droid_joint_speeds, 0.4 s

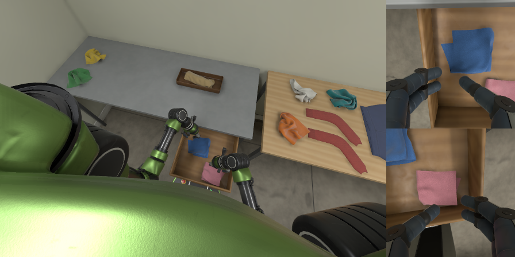R joints -28 -28 121 29 -80 114, 259 -89 872, 1 -14 -99, 4 -99 14, 30, tips 0 -24 146, 12 23 146, -12 23 146. L joints -4 -10 106 39 -94 94, 397 132 869, 1 2 -100, -6 -100 -2, 25, tips 0 21 145, 12 -21 146, -12 -21 146. Torso joints 727. Base. Head 18 66. Camera 88 18 1710, 39 13 -91, 30 -95 0

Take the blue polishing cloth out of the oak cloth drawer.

[0.00, 0.00, 0.00, 0.00, 0.00, 0.00, 0.76, 0.000, 0.000, 0.000, 0.000, 0.000, 0.000, 0.000, 0.000, 0.000, -0.12, 0.09, -0.14, -0.16, -0.25, -0.48, 0.79, 0.000, 0.003, 0.003, 0.000, -0.003, 0.002, 0.000, 0.000, 0.003, 0.000, 0.000, 0.000, 0.000, 0.00, 0.00]
